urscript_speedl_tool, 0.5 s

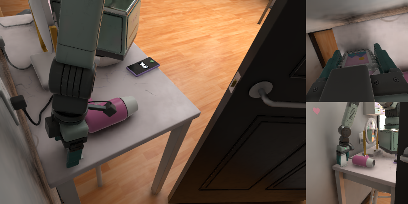R -148 492 276, -17 98 -11, -55 -1 83, 75. Camera 529, 10 72 68, 99 -14 0

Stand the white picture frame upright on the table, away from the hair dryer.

speedl(in_tool([0.003, -0.001, -0.014, 0.00, 0.00, 0.00]), a=5)
rq_move(105)
